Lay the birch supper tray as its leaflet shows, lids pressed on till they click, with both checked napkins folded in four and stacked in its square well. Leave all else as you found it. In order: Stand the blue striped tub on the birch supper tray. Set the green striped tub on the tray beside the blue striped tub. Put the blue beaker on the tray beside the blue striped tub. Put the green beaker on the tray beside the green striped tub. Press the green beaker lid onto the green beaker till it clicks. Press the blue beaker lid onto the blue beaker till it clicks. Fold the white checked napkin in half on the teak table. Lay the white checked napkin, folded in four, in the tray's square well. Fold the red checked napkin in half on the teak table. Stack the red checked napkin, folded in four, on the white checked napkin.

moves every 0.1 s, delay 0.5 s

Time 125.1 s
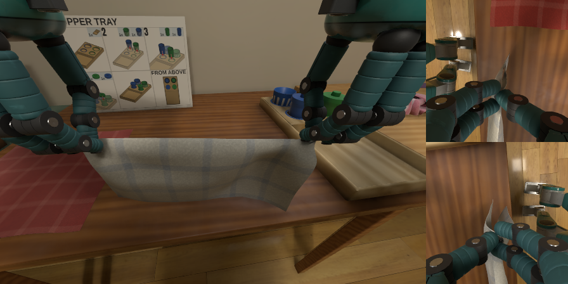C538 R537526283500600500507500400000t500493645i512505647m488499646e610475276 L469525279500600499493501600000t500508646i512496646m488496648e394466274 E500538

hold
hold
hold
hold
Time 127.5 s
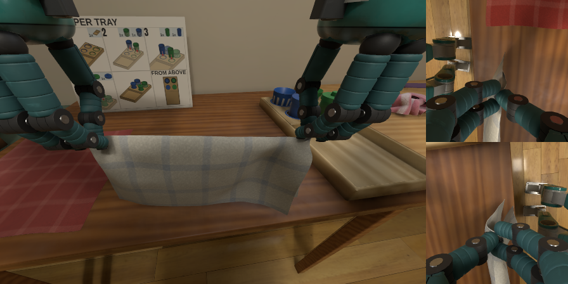C538 R536527287500600500507500400000t500493645i512505647m488499646e610476276 L469526283500600499493501600000t500508646i512496646m488496648e394467275 E500538

R497525537 L497526537
R497527536 L497528535
R497529535 L497529534
R497530534 L497530534
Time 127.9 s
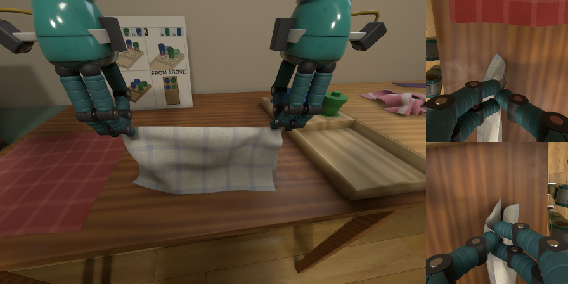C538 R535535303500600499507499400000t500493645i512505647m488499646e605479278 L468534299500600498493502600000t500508646i512496646m488496648e397471276 E500538

R497529533 L498529533
R497525531 L498525530
R498521528 L498521527
R498516524 L498517524
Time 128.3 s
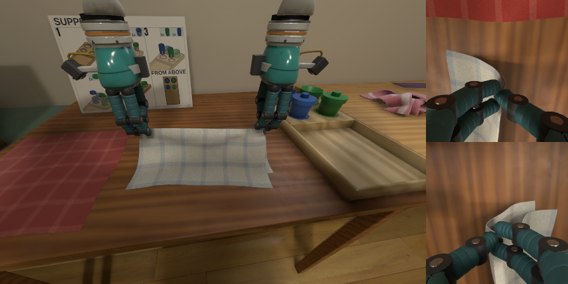C538 R534546319500600499507499400000t500493645i512505647m488499646e598484281 L467546315500600498493502600000t500508646i512496646m488496648e402477278 E500538

R498512520 L498512520501500501500
R499507512t500501499i500500499m500502500 L499506511t500497497i500500499m500502498
Rt500493500i500508500m500512501 Lt500506499i500491500m500492499
Rt500488500i500513499m500514500 L500500500t500511499i500486500m500486499
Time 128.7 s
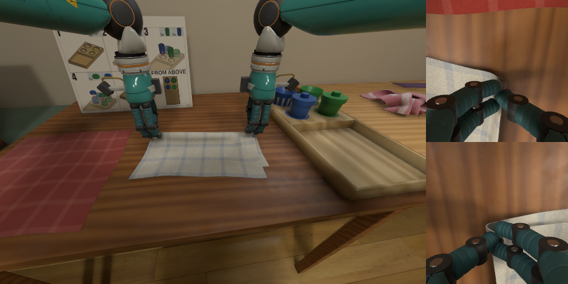C538 R533558333500600499507499400000t500493645i512505647m488499646e588489283 L466557329501600498493502600000t500508646i512496646m488496648e410484281 E500538

Rt500488501i500512500m500513500 Lt500512500i500486501m500485500
Rm500512500 Lt500508500i500491501m500490500
hold
Li500499500
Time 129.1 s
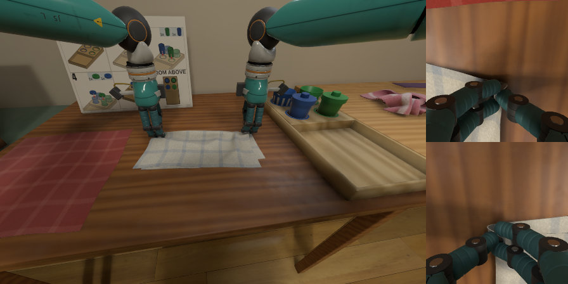C538 R532563340500600499507499400000t500493645i512506647m488501646e580491285 L465562336500600499493501600000t500508646i512495646m488496647e416487283 E500538

R500500501 L500500502
R499499509 L499500509
R498498518 L499499517
R498496520 L499496520
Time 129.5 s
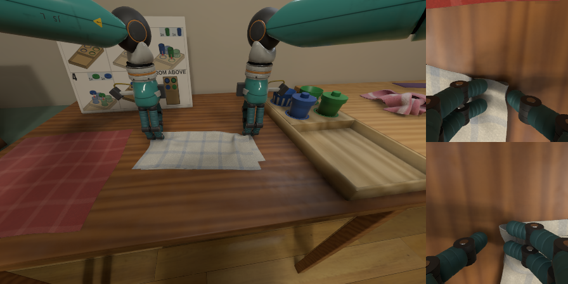C538 R532563340500600500507500400019t500481646i512518647m488516646e580491285 L465562336500600499493501600021t500520645i512482647m488482647e416487283 E500538

R498490516 L499490517
R498475506 L501475509
R496462496501502500500t500496500i500504500m500503500 L504463501500502500500t500504500i500495500m500496500
R490462484500513500500t500488500i500512500m500512500e517483502 L510462498500513500500t500513500i500487500m500487500
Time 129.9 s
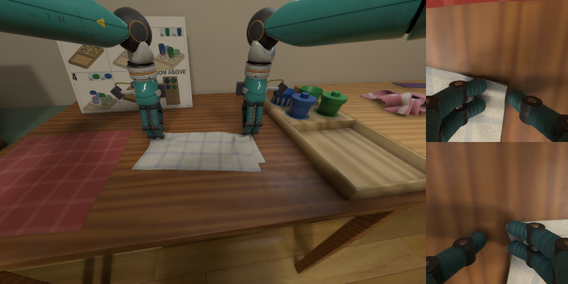C538 R532563343500600500507500400021t500480646i512519647m488519646e579491286 L465562339500600499493501600022t500520645i512481647m488481647e417487284 E500538

R483468475499524500500t500486500i500514500m500513500e514487501 L515468498500526500500t500513500i500487500m500487500
R480472471499529500500 L520472499500531500500i500490500
R478472471500530500500i500505500 L522472500500532500500
R477474469499531501500 L522474500500532500500
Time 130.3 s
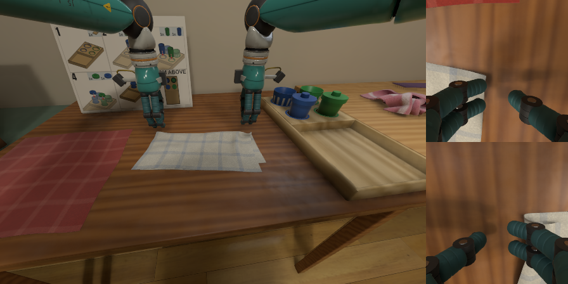C538 R531555347500600500507500400022t500480646i512519647m488519646e573487287 L465554344500600499493501600023t500521645i512481647m488481647e421484286 E500538

R477473468499531501500m500501500 L521474500500532500500
R477473469499531500500 L522475499500532499500
R476474469499531500500 L522474499500532499500
R476474469499531501500 L522474500500531500500
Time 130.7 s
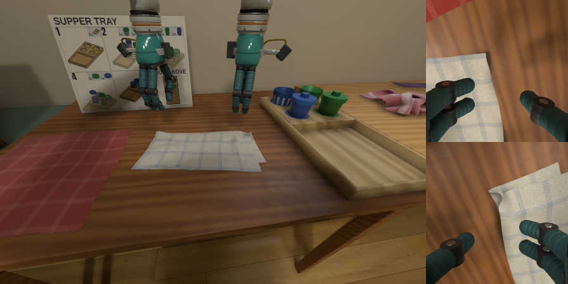C538 R524540337500600500472500404048t500467646i512532647m488532646e580481288 L472540344500600499531501595048t500533645i512468647m488468647e422476288 E500538

R477473469499531501500e489483504 L522474500500531500500
R478474469499530500500e488476505 L522475500501531500500
R479475471499529500500e487475504 L520476500501530500500
R482481476498524500500e489478503 L516481499500525500500
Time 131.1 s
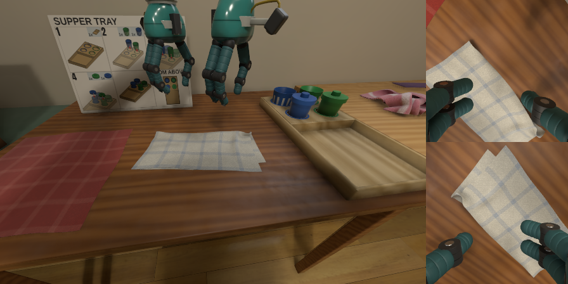C538 R513529323500600501431501427050t500466646i512533647m488533646e579479289 L482528343500600499572500569050t500534645i512467647m488467647e428470290 E500538

R488485483499517500500e492483502 L511485500500517500500
R494493491499509500500 L507493500500509500500
R498498497
hold
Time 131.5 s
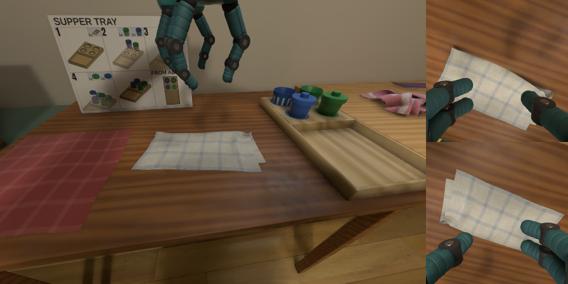C538 R503517310500600501406500465050t500466646i512533647m488533646e575473290 L492517343500600500596500529050t500534645i512467647m488467647e436464292 E500538

hold
hold
R500511503501501500500t500505500i500496500m500496500 L500512498499501500500t500496500i500504500m500504500
R500524506502503501500t500506500i500495500m500495500 L501524496t500495500i500505500m500505500
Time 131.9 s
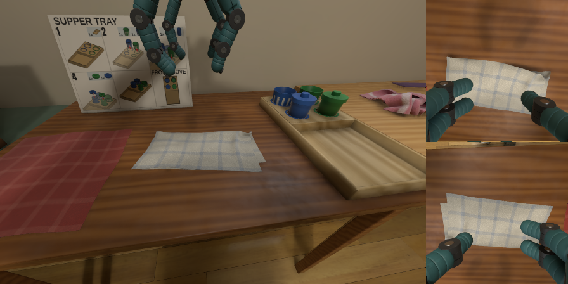C538 R499512304500600500401500486050t500466646i512533647m488533646e571466291 L496512343500600500600500507050t500534645i512467647m488467647e441460292 E500538

R500536509502504501500i500495500 L503536494498502500500t500495500i500505500m500505500
R501542511502505500500t500503499i500498500m500498500 L504542493497503500500i500502500m500502500
R501547512502505500500t500507498i500495499m500495499 L504547491497503500500t500494499i500505499m500504499
R501548512503505501500t500501500i500499500m500499500 L503547491498503500500t500498500i500502500m500502500
R501548512503505501500 L504547491498503500500t500500501i500501500m500501500
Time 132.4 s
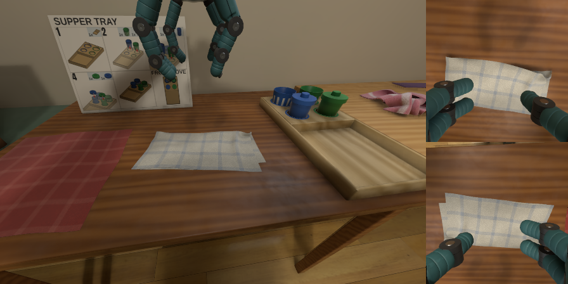C538 R499515305500600501401500487046t500468646i512531647m488531646e571467291 L496515342500600499600500506047t500532645i512468647m488469647e441461292 E500538

R501547511503505500500 L504547492497503500500t500502500
R501542509503504500500 L503542494498503500500t500501500
R500536506502503501500t500499500e497515496 L501536495499502500500
R500529503 L501528497
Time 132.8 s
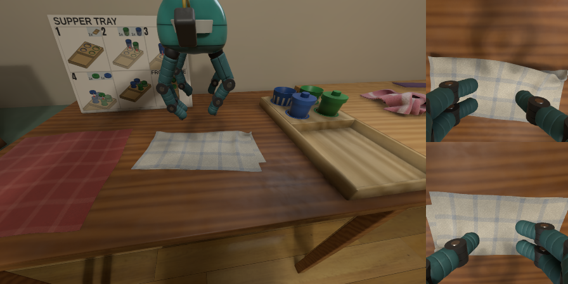C538 R499534310500600504400500494035t500474645i512526646m488527646e571476290 L497534339499600495600501502037t500527645i512473646m488473646e442471292 E500538

R500524501 L500523499
R500518500 L500518500
R500513500 L500513501
R500506500 L500506500
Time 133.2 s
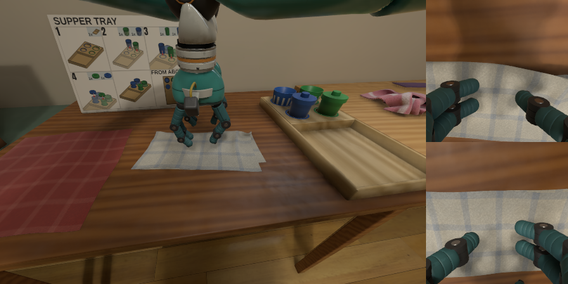C538 R499554314500600508400500501037t500473646i512527647m488527646e570487288 L499553336499600492600501498037t500528645i512474647m488474646e445481290 E500538

hold
Li500499501
hold
Ri500501500
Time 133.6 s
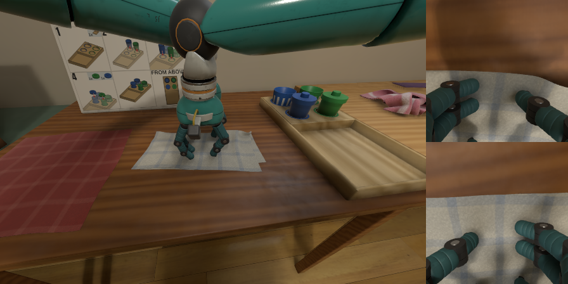C538 R499563314499600508400499502038t500472646i512527647m488527646e569492287 L499562336499600492600501498037t500528645i512474646m488474646e448487289 E500538

hold
R501503500500500501500i500502501
Lt500501500
Lt500501501i500498502
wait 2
Rt500505500i500496500m500495500 Lt500495500i500504501m500505500
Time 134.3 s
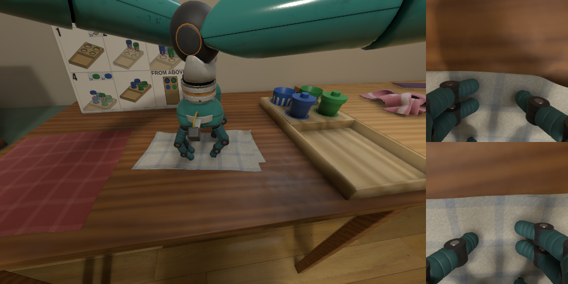C538 R499564315499600508400499502038t500472645i512526646m488527646e569493287 L499562336499600492600501498037t500528645i512473646m488474646e448487289 E500538

Ri500495500
Lt500494500i500505500
Rt500504500i500495500m500495500 Lt500495500i500499500m500505500
Rt500504500i500495500m500495500 Lt500495500i500499500m500505500
Rt500504500 Lt500495500
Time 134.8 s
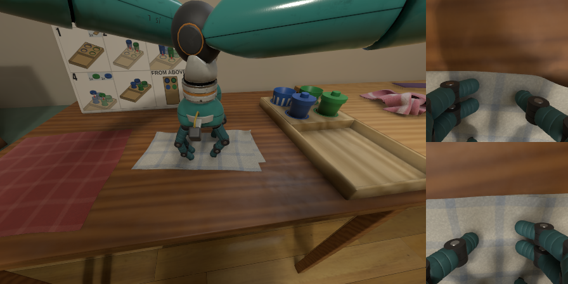C538 R499563315499600509400498502037t500472645i512527646m488527646e570493287 L499562336499600493600501498037t500528646i512474646m488474646e448487289 E500538

Rt500504500i500496500m500495500 Lt500495500m500505500
Rt500504500i500496500m500495500 Lt500495500i500499501m500505500
Rt500504500i500496500 Lt500495500m500505500
Rt500504500i500496500m500495500 Lt500495500m500505500
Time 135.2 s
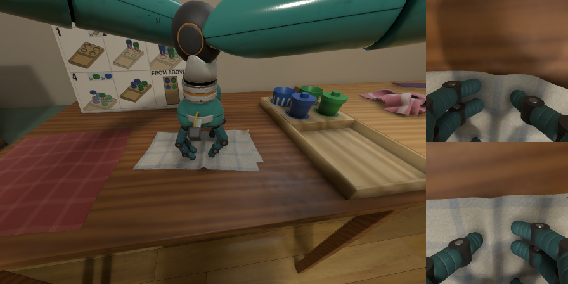C538 R499564315498600509400498502027t500477645i512522646m488521646e570493287 L499562336499600492600501498027t500522646i512475646m488480646e448487289 E500538

Rt500504500m500495500 Lt500495500m500506500
Ri500497501m500495500 Lt500495500
Rt500504501i500497501m500495500 Lt500499500i500500501m500503499
Ri500496501m500495500 Lt500495498i500503500m500506498
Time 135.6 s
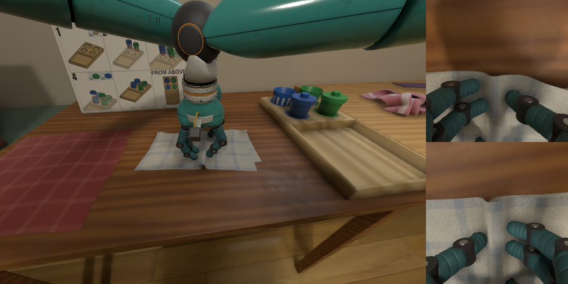C538 R499564315498600509400498502018t500482645i512518646m488515646e570493286 L499562336499600492600501498020t500516645i512475646m488484647e448487289 E500538

Rt500504500i500496500m500494499 Lt500492497i500506499m500509497
Rt500500499i500495500m500493499 Lt500491497i500506499m500509497
Ri500494500m500492499
Rm500492499
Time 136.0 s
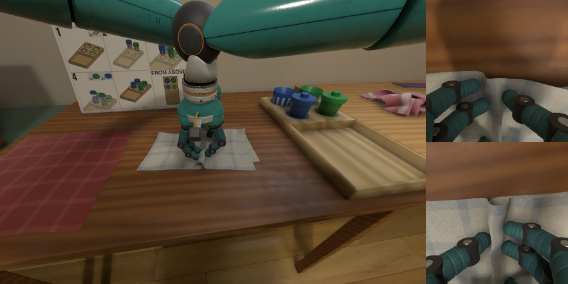C538 R499564315498600509400498502010t500485645i512514646m488511647e570493286 L499562336499600492600501498016t500513646i512475646m488485648e448487289 E500538

Ri500495500m500492498 Lm500509497
Rt500500501i500495500 Li500502500
Ri500495500
Rt500502499i500498499
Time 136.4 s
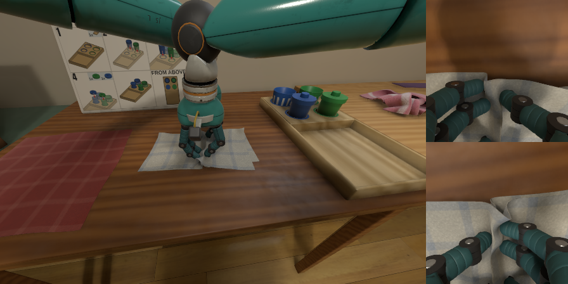C538 R499563315498600509400498502007t500486646i512511647m488509648e570493287 L499562336499600492600501498011t500511645i512479646m488486647e448487289 E500538

Rt500507497i500496498m500491496
Rt500510496i500494497m500489495
hold
hold
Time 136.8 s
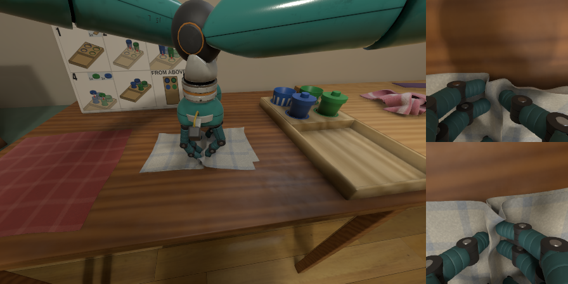C538 R499563315498600509400498502005t500484646i512507647m488506648e570493286 L499562336499600492600501498010t500511645i512480645m488486647e448487289 E500538

Rt500506498
hold
hold
R500495499t500509497i500493497m500489495 L500497500t500490496i500504499m500512496
R500488499t500511496i500492497m500487495 L500489500t500488495i500506498m500513495
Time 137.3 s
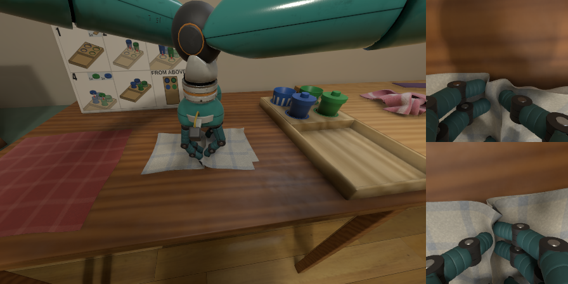C538 R499564315498600509400498502000t500487644i512504646m488503647e570493286 L499562336499600492600501498010t500510645i512480646m488486647e448487289 E500538

R500481500i500492496m500488494 L500481501i500506498m500511496
R500478499 L499478501t500493497
R500481499m500488494 L500481500
R501486500 L500485500t500492497i500504499
R500493500 L500492500m500510496
hold
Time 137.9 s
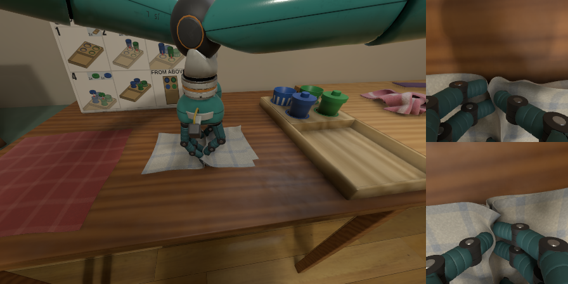C538 R499562314498600508400498502000t500488644i512504646m488503647e570491287 L499561335499600492600501498001t500505643i512482645m488492646e447486289 E500538

R500501499 Lt500492496i500505499
hold
L500501500
Lm500511496
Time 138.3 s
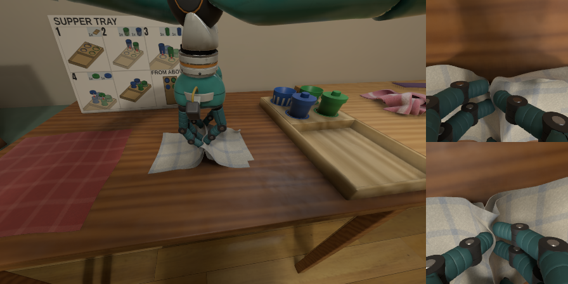C538 R499553315498600509400498502000t500488645i512504646m488502647e571487288 L499552336499600492600501498000t500505643i512484645m488492646e445481290 E500538

Li500505498
L500502500
Lt500491496
Rt500511495
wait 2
R500490497 L499490498i500505498
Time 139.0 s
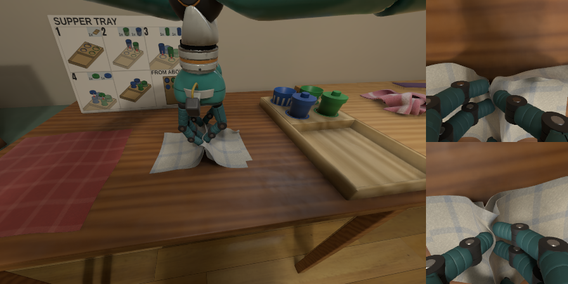C538 R500552315498600509400498502000t500488645i512504646m488502647e571487288 L499551336499600492600501498000t500505644i512484645m488492647e445481290 E500538

R500478495 L498478495
R499468493 L497467493
R499465490 L496464491
R499467486500498500500 L495466487499498500500
R499472483500496500500 L494472483499496500500
R498480481499491499500e501486502 L493479480500493500500
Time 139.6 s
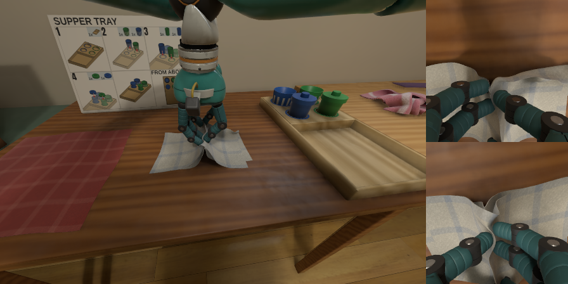C538 R500551314498600508400498502000t500488645i512504646m488502647e571486288 L499550335499600492600501498000t500505644i512484645m488491647e444481291 E500538

R498486480500485499500 L492485479500489500500
R498491478500483499500 L491490477499487500500
R498494476500483499500 L491494474499486500500
R498494476500484500500 L490495473499487500500
